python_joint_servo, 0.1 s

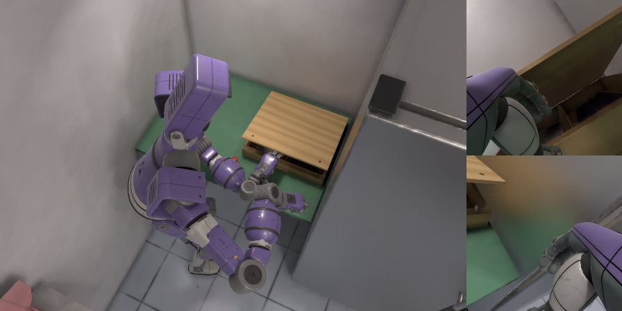R joints 78 53 -85 132 31 -80 79, 406 -127 179, 1 0 -100, 100 6 1, 55, tips 14 11 124, 24 82 125, 6 82 125, -10 40 66. L joints 15 1 -47 90 -81 -100 94, 389 132 78, 44 57 -70, -39 -58 -72, 41, tips 15 -19 124, 24 -74 125, 6 -75 126, -10 -41 66. Torso joints 511. Base. Camera 187 -711 1687, 1 48 -88, 100 -5 -2
right.servo_j([1.357, 0.929, -1.485, 2.305, 0.540, -1.391, 1.374])
right.gripper.move(0.055)
right.move_thumb(0.014, 0.011, 0.124)
right.move_index(0.024, 0.082, 0.125)
right.move_middle(0.006, 0.082, 0.125)
right.move_ring(-0.010, 0.040, 0.066)
left.servo_j([0.257, 0.023, -0.813, 1.566, -1.416, -1.748, 1.645])
left.gripper.move(0.041)
left.move_thumb(0.015, -0.019, 0.124)
left.move_index(0.024, -0.074, 0.125)
left.move_middle(0.006, -0.075, 0.126)
left.move_ring(-0.010, -0.041, 0.066)
torso.move(0.511)
base.move(0.000, 0.000, 0.000)

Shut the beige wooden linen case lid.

right.move_thumb(0.015, 0.011, 0.124)
right.move_index(0.023, 0.082, 0.125)
left.servo_j([0.268, 0.034, -0.829, 1.551, -1.394, -1.761, 1.662])
left.gripper.move(0.040)
left.move_thumb(0.015, -0.020, 0.124)
left.move_middle(0.006, -0.076, 0.126)
